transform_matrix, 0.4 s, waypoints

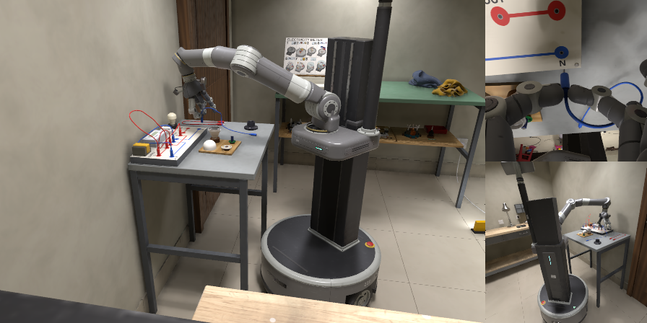R 386 -469 895, -18 17 -97, -82 -57 5, 4, tips 0 -15 158, 30 95 176, 0 12 161, -30 95 176. Base. Camera 1254 1045 1396, -54 -74 -39, -80 59 -1
matrix: 0.543 -0.820 -0.179 0.386 -0.804 -0.569 0.171 -0.469 -0.242 0.052 -0.969 0.895; gripper: 0.004; thumb: 0.000 -0.015 0.158; index: 0.030 0.095 0.176; middle: 0.000 0.012 0.161; ring: -0.030 0.095 0.176
base: 0.000 0.000 0.000

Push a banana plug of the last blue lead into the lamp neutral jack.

matrix: 0.450 -0.887 -0.098 0.399 -0.868 -0.461 0.185 -0.480 -0.209 0.002 -0.978 0.884; gripper: 0.000; thumb: 0.000 -0.007 0.154; index: 0.030 0.094 0.176; middle: 0.000 -0.001 0.153; ring: -0.030 0.094 0.177
